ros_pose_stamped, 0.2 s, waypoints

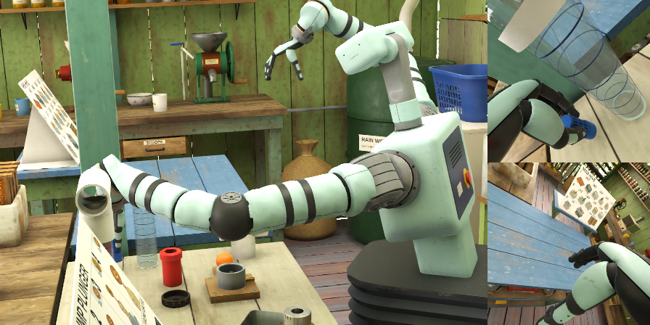R 493 -278 361, 0 0 -100, 100 0 0, 81, tips 13 -10 103, 18 89 104, 3 90 105. L 656 350 66, 0 0 -100, -69 73 0, 15, tips 13 -24 104, 18 -49 105, 3 -53 105. Base. Camera -258 1609 601, 41 -88 -23, -91 -42 -4
right_pose: {position: {x: 0.4935, y: -0.2784, z: 0.3613}, orientation: {x: -0.707, y: -0.707, z: 0.000, w: 0.002}}
right_gripper: {position: 0.0806}
right_thumb: {thumb_x: 0.0126, thumb_y: -0.0103, thumb_z: 0.1033}
right_index: {index_x: 0.0178, index_y: 0.0890, index_z: 0.1043}
right_middle: {middle_x: 0.0034, middle_y: 0.0896, middle_z: 0.1053}
left_pose: {position: {x: 0.6564, y: 0.3502, z: 0.0657}, orientation: {x: -0.369, y: 0.929, z: 0.000, w: 0.002}}
left_gripper: {position: 0.0146}
left_thumb: {thumb_x: 0.0131, thumb_y: -0.0237, thumb_z: 0.1041}
left_index: {index_x: 0.0180, index_y: -0.0489, index_z: 0.1050}
left_middle: {middle_x: 0.0033, middle_y: -0.0529, middle_z: 0.1053}
base: {forward: 0.0000, left: 0.0000, turn_left: 0.000}

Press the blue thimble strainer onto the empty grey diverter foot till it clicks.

right_pose: {position: {x: 0.4923, y: -0.2772, z: 0.3620}, orientation: {x: -0.707, y: -0.707, z: 0.000, w: 0.001}}
left_pose: {position: {x: 0.5931, y: 0.4152, z: 0.0841}, orientation: {x: -0.426, y: 0.905, z: -0.003, w: 0.000}}
left_gripper: {position: 0.0000}
left_thumb: {thumb_x: 0.0141, thumb_y: -0.0342, thumb_z: 0.1011}
left_index: {index_x: 0.0170, index_y: -0.0429, index_z: 0.1030}
left_middle: {middle_x: 0.0033, middle_y: -0.0484, middle_z: 0.1033}
base: {forward: 0.0001, left: -0.0001, turn_left: 0.000}
